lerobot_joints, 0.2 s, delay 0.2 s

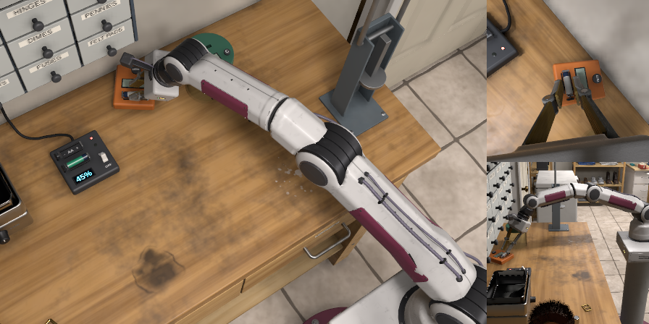R joints -18 62 38 4 48 -46, 824 277 72, 49 22 -85, 80 -50 33, 20. Camera 73 590 1319, 33 -30 -89, -56 -83 8
{"j1.pos": -17.9, "j2.pos": 62.2, "j3.pos": 37.6, "j4.pos": 4.3, "j5.pos": 48.3, "j6.pos": -46.4, "grip.pos": 14}

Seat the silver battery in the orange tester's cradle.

{"j1.pos": -18.1, "j2.pos": 62.7, "j3.pos": 36.2, "j4.pos": 4.1, "j5.pos": 49.7, "j6.pos": -45.5, "grip.pos": 0}
